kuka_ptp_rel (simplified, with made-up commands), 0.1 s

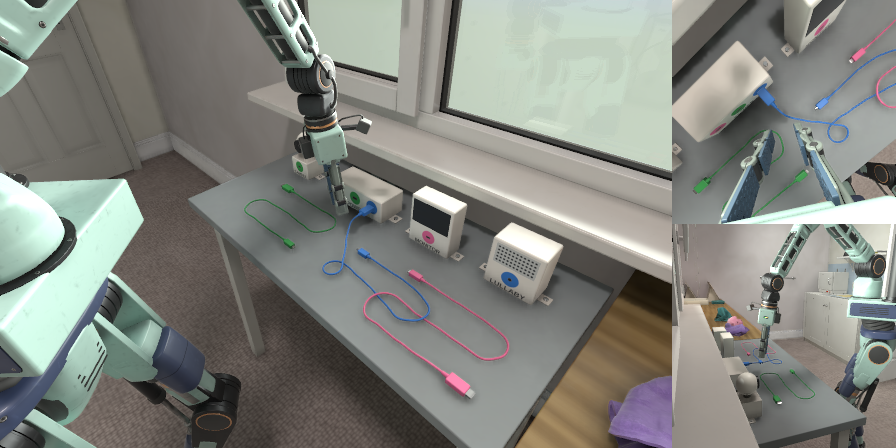R joints -49 50 -1 98 -10 26 43, 402 390 93, 13 2 -99, 26 -96 2, 36. Torso joints 412. Base. Camera 423 -321 578, -3 79 -61, 100 0 -5

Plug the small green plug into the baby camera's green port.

PTP_REL {A1 -1.78, A2 -0.52, A3 -1.39, A4 1.51, A5 1.16, A6 -0.77, A7 3.50}
